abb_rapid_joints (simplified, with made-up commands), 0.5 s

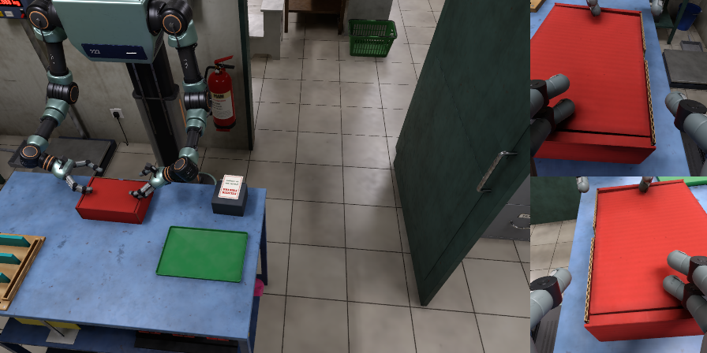R joints 2 10 82 72 -87 -3, 431 -97 97, 2 89 -46, 100 -4 -4, 81, tips 0 -50 145, 12 49 147, -12 47 146. L joints 5 8 79 70 -89 -4, 437 85 97, -1 -88 -47, -100 0 3, 80, tips 0 50 145, 12 -49 146, -12 -46 146. Torso joints 881. Base. Camera 1318 689 1248, -64 -8 -77, -10 99 -2
T_ROB_R: MoveAbsJ [2.5,9.7,81.9,72.2,-87.4,-2.6], v10, fine, tool0;
T_ROB_R: g_MoveTo 80.9;
T_ROB_R: Set_thumb [0.0,-50.1,145.4];
T_ROB_R: Set_index [11.5,48.9,146.9];
T_ROB_R: Set_middle [-11.5,46.9,146.3];
T_ROB_L: MoveAbsJ [5.2,7.7,79.2,69.9,-89.5,-4.2], v10, fine, tool0;
T_ROB_L: g_MoveTo 80.2;
T_ROB_L: Set_thumb [0.0,49.5,145.4];
T_ROB_L: Set_index [11.5,-49.1,146.3];
T_ROB_L: Set_middle [-11.5,-46.5,146.3];
Set_torso [881.2];
Set_base [0.0,0.0,0.0];

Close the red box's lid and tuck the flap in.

T_ROB_R: MoveAbsJ [1.7,10.6,87.8,72.7,-89.0,2.6], v50, fine, tool0;
T_ROB_R: g_MoveTo 51.8;
T_ROB_R: Set_thumb [0.0,-36.4,145.5];
T_ROB_R: Set_index [11.5,32.1,146.9];
T_ROB_R: Set_middle [-11.5,28.5,146.6];
T_ROB_L: MoveAbsJ [4.1,8.2,85.4,70.2,-91.5,1.4], v50, fine, tool0;
T_ROB_L: g_MoveTo 50.0;
T_ROB_L: Set_thumb [0.0,34.8,145.5];
T_ROB_L: Set_index [11.5,-31.4,146.3];
T_ROB_L: Set_middle [-11.5,-28.2,146.5];
Set_base [0.0,0.1,0.0];
